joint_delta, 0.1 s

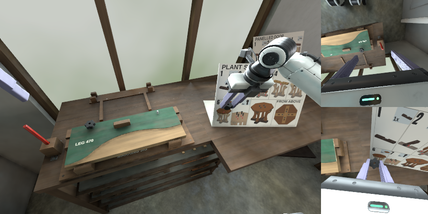R joints 50 59 -39 105 66 -98 -141, 501 -355 150, 25 0 -97, -10 -99 -2, 35. L joints -17 122 35 107 -63 84 -141, 430 351 337, 20 0 -98, -11 99 -3, 128. Torso joints 376. Base. Head -9 46. Camera 150 -12 547, 69 -10 -72, -15 -99 0

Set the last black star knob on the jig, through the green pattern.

R534424468503476489491465 L500499500500500500500500 B500500500 E501500
